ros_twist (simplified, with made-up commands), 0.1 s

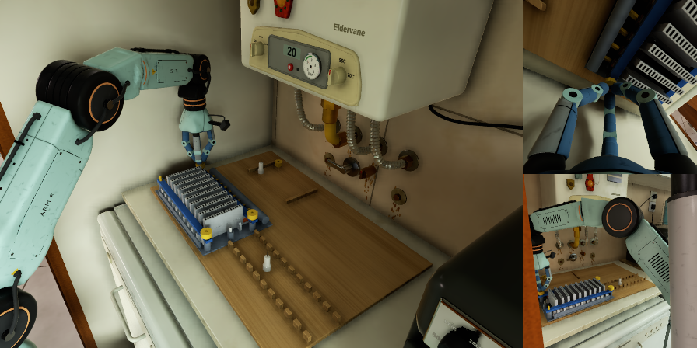R 491 296 83, -2 -3 -100, -100 0 2, 5, tips 0 -11 147, 9 6 147, -9 5 146. Base. Camera 119 -526 580, 50 69 -53, 82 -58 1

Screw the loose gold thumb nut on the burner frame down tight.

twist: {linear: {x: 0.001, y: 0.001, z: -0.028}, angular: {x: -0.03, y: -0.03, z: -0.90}}
gripper: {position: 0.005}
thumb: {thumb_x: 0.000, thumb_y: 0.000, thumb_z: 0.000}
index: {index_x: 0.000, index_y: 0.000, index_z: 0.000}
middle: {middle_x: 0.000, middle_y: 0.000, middle_z: 0.000}
cmd_vel: {linear: {x: 0.000, y: 0.000}, angular: {z: 0.00}}
